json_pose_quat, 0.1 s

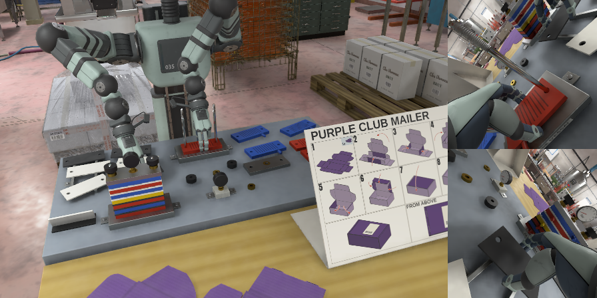R 535 -217 40, 0 0 -100, 98 18 0, 57, tips 12 4 104, 20 74 105, 5 74 105, -8 35 48. L 422 1 35, 0 -1 -100, -100 0 0, 56, tips 13 -4 105, 19 -73 105, 5 -73 105, -8 -36 47. Base. Camera 1526 -210 648, -84 22 -49, 28 96 -4
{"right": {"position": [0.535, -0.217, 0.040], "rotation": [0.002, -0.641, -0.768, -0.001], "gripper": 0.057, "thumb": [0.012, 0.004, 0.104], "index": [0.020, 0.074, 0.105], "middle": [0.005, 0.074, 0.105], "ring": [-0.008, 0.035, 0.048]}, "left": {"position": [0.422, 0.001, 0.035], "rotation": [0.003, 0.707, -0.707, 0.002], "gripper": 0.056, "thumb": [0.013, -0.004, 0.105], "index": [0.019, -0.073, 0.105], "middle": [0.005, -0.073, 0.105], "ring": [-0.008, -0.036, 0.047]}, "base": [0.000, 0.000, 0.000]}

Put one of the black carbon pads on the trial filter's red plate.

{"right": {"position": [0.533, -0.213, 0.066], "rotation": [0.002, -0.640, -0.768, 0.000], "gripper": 0.042, "thumb": [0.013, 0.014, 0.104], "index": [0.019, 0.068, 0.105], "middle": [0.005, 0.070, 0.105], "ring": [-0.008, 0.036, 0.047]}, "left": {"position": [0.421, 0.001, 0.035], "gripper": 0.057, "index": [0.019, -0.074, 0.105], "middle": [0.005, -0.074, 0.105]}}
